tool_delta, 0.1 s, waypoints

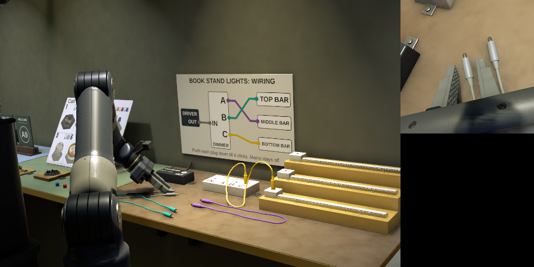R -146 481 1518, 71 70 -3, -4 0 -100, 26. Base. Camera 497, -1 20 98, 100 7 0

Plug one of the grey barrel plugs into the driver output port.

R499500501500500500475 B500500500
